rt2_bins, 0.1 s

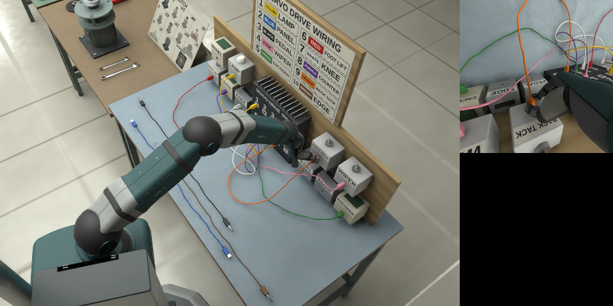R 313 -686 995, -18 -84 -51, 57 33 -75, 2, tips 20 36 123, 16 60 125, 7 45 63. Base. Camera -437 -212 2158, 58 -13 -80, -22 -98 0

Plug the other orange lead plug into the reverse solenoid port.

0 128 128 128 128 128 128 255 128 128 128 128 128 128 128 128 128 128 128 128
